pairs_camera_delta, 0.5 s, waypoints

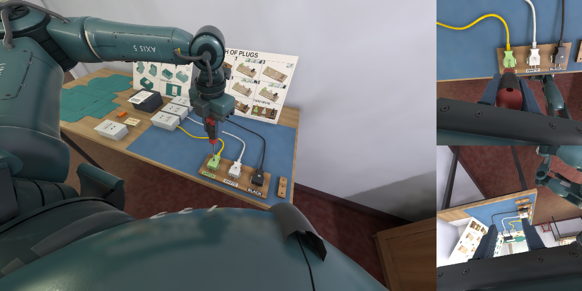R 497 24 293, -61 29 74, -39 70 -60, 44. L -16 -45 430, 1 65 76, 77 48 -42, 33. Base. Head 23 49. Camera 482, 0 -66 -75

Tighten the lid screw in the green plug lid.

R: position x=+0 y=+0 z=+0 | L: position x=+0 y=-2 z=-2 rotation rx=-0.6 ry=-18.5 rz=-20.9 grip=-32 | head pan=-0.1 tilt=+0.0
